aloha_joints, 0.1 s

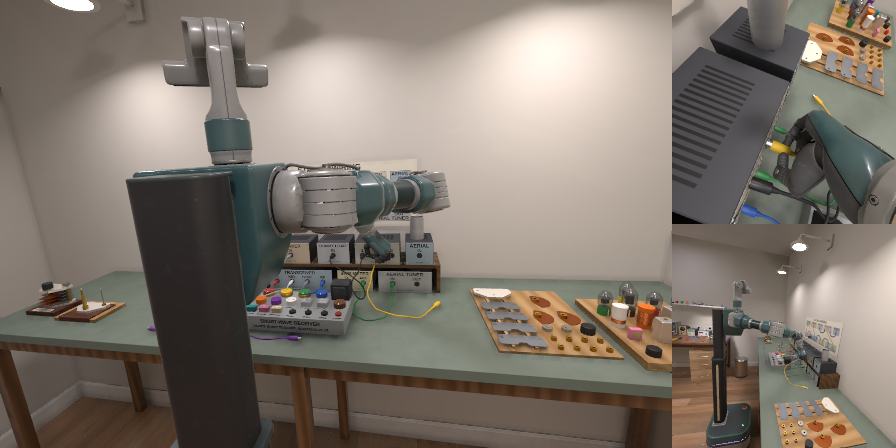R joints 85 37 -101 82 63 -80 153, 654 -196 138, 36 29 -89, -5 -94 -33, 1, tips 18 35 105, 18 58 107, 7 45 63, -10 43 56, -22 42 51. Torso joints 773. Base. Camera -472 -290 529, 96 20 -21, 19 -98 -6
[1.482, 0.650, -1.769, 1.428, 1.095, -1.391, 2.678, 0.01, 0.018, 0.035, 0.105, 0.018, 0.058, 0.107, 0.007, 0.045, 0.063, -0.010, 0.043, 0.056, -0.022, 0.042, 0.051, 0.773, 0.000, 0.000, 0.000]

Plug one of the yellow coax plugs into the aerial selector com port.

[1.482, 0.646, -1.768, 1.421, 1.097, -1.389, 2.672, 0.00, 0.022, 0.059, 0.090, 0.024, 0.034, 0.090, 0.007, 0.045, 0.063, -0.010, 0.043, 0.056, -0.021, 0.042, 0.050, 0.773, 0.000, 0.000, 0.000]
